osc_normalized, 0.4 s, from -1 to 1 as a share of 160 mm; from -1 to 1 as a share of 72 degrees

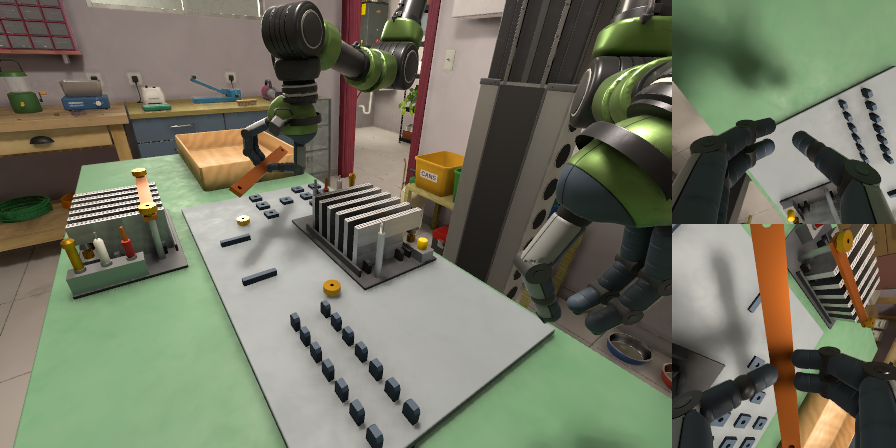R 609 -85 157, 41 -41 -81, 61 -54 58, 12, tips 0 -14 128, 12 15 131, -12 15 131. L 524 419 165, 0 0 -100, 84 -55 0, 16, tips 0 17 146, 12 -17 147, -12 -16 147. Base. Camera 804 479 348, -48 -74 -47, -85 53 2

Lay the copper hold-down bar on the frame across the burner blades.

[-0.104, 0.143, 0.004, -0.025, -0.091, 0.503, 1.00, 0.000, 0.000, 0.000, 0.000, 0.000, 0.000, 0.000, 0.000, 0.000, 0.000, 0.000, 0.000, 0.000, 0.000, 0.000, 0.75, 0.000, 0.000, 0.000, 0.000, 0.000, 0.000, 0.000, 0.000, 0.000, 0.000, 0.000, 0.000]
